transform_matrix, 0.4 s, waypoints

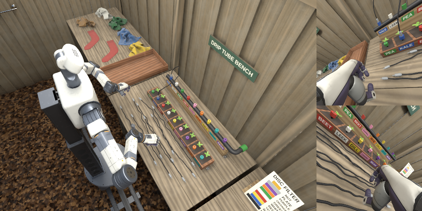R 367 -330 896, 12 -19 -97, 98 -15 15, 11, tips 17 28 106, 17 66 108, 6 43 74, -10 40 66, -21 39 60. L 374 165 935, 13 4 -99, -90 -42 -13, 11, tips 17 -28 107, 17 -66 108, 7 -43 74, -10 -40 66, -21 -39 60. Base. Camera 95 -919 2204, 28 53 -80, 88 -48 -1
right matrix: 0.172 0.977 0.123 0.367 0.970 -0.146 -0.192 -0.330 -0.169 0.153 -0.974 0.896; gripper: 0.011; thumb: 0.017 0.028 0.106; index: 0.017 0.066 0.108; middle: 0.006 0.043 0.074; ring: -0.010 0.040 0.066; little: -0.021 0.039 0.060
left matrix: 0.419 -0.899 0.129 0.374 -0.908 -0.418 0.036 0.165 0.021 -0.133 -0.991 0.935; gripper: 0.011; thumb: 0.017 -0.028 0.107; index: 0.017 -0.066 0.108; middle: 0.007 -0.043 0.074; ring: -0.010 -0.040 0.066; little: -0.021 -0.039 0.060
base: 0.000 0.000 0.000

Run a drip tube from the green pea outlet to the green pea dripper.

right matrix: 0.012 0.997 0.078 0.332 0.910 0.021 -0.414 -0.413 -0.414 0.076 -0.907 0.878; gripper: 0.012; thumb: 0.018 0.028 0.107; index: 0.017 0.065 0.108; middle: 0.006 0.043 0.073; ring: -0.010 0.040 0.065; little: -0.021 0.040 0.059
left matrix: 0.156 -0.987 0.026 0.308 -0.915 -0.135 0.380 0.142 -0.371 -0.083 -0.925 0.887; gripper: 0.012; thumb: 0.017 -0.028 0.106; little: -0.021 -0.039 0.059
